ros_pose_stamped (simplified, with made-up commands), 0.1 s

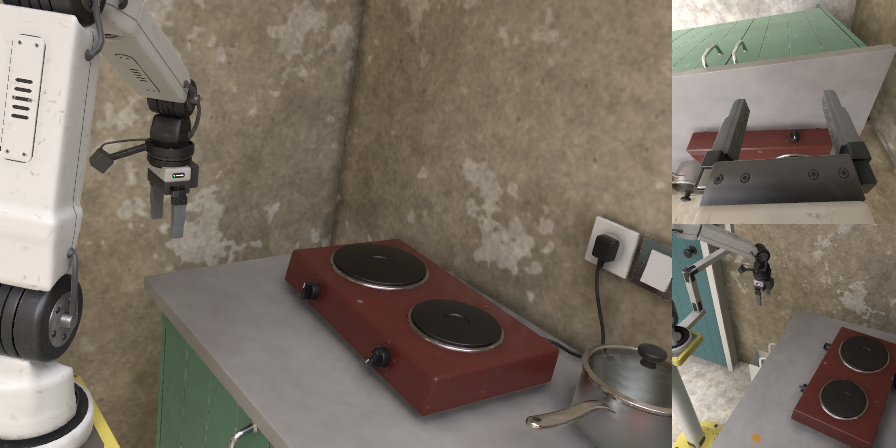R 370 268 213, 0 0 -100, 0 100 0, 68. Camera -20 -653 618, 57 74 -36, 82 -56 13
pose: {position: {x: 0.3699, y: 0.2681, z: 0.2126}, orientation: {x: 0.000, y: 1.000, z: 0.000, w: 0.000}}
gripper: {position: 0.0680}

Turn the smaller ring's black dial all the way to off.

gripper: {position: 0.0550}
